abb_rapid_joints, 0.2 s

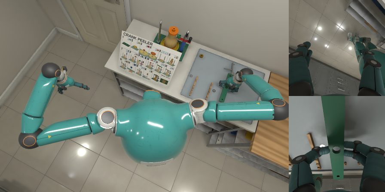R joints 65 127 -90 116 -73 54 -62, 225 -564 58, 0 1 -100, -51 -86 -1, 28, tips 0 -24 129, 12 22 131, -12 22 130. L joints 105 127 -70 127 -60 104 -63, 232 430 277, 0 0 -100, 0 -100 0, 126, tips 0 75 145, 12 -74 147, -12 -74 147. Torso joints 476. Base. Camera -115 61 1131, 30 -3 -95, -10 -100 0
T_ROB_R: MoveAbsJ [65.3,127.5,-90.3,115.8,-72.5,54.5,-61.9], vmax, fine, tool0;
T_ROB_R: g_MoveTo 28.2;
T_ROB_R: Set_thumb [0.0,-23.8,129.3];
T_ROB_R: Set_index [11.5,21.5,130.6];
T_ROB_R: Set_middle [-11.5,21.5,130.5];
T_ROB_L: MoveAbsJ [104.6,127.3,-70.2,127.2,-59.7,103.6,-63.0], vmax, fine, tool0;
T_ROB_L: g_MoveTo 126.1;
T_ROB_L: Set_thumb [0.0,75.1,145.4];
T_ROB_L: Set_index [11.5,-74.0,146.6];
T_ROB_L: Set_middle [-11.5,-74.0,146.6];
Set_torso [476.4];
Set_base [0.0,0.0,0.0];

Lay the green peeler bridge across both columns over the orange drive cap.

T_ROB_R: MoveAbsJ [65.3,127.5,-89.9,116.1,-72.8,54.8,-61.3], vmax, fine, tool0;
T_ROB_R: g_MoveTo 13.3;
T_ROB_R: Set_thumb [0.0,-11.3,123.1];
T_ROB_R: Set_index [11.5,9.9,125.9];
T_ROB_R: Set_middle [-11.5,9.9,125.6];
T_ROB_L: MoveAbsJ [104.4,127.3,-70.6,126.7,-60.0,103.3,-63.5], vmax, fine, tool0;
Set_base [2.1,3.4,0.0];
